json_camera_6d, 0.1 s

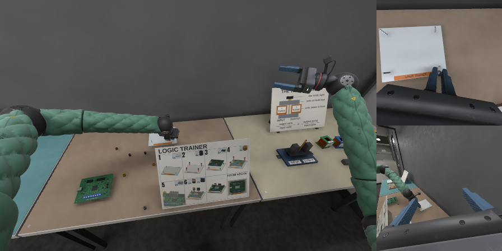R 396 -212 660, -87 -28 41, 47 -75 47, 110. L -104 76 964, 9 37 92, 98 12 -14, 11. Base. Camera 766, 0 -74 -68
{"right": {"position": [0.396, -0.212, 0.660], "rotation": [-0.176, -0.601, -0.779, 0.467, -0.748, 0.472], "gripper": 0.110}, "left": {"position": [-0.104, 0.076, 0.964], "rotation": [0.163, -0.921, 0.355, 0.983, 0.120, -0.140], "gripper": 0.011}, "base": [0.000, 0.000, 0.000]}

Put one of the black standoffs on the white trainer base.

{"right": {"position": [0.396, -0.212, 0.660], "rotation": [-0.177, -0.601, -0.780, 0.467, -0.749, 0.470], "gripper": 0.110}, "left": {"position": [-0.103, 0.074, 0.967], "rotation": [0.164, -0.920, 0.355, 0.983, 0.121, -0.140], "gripper": 0.000}, "base": [0.000, 0.000, 0.000]}
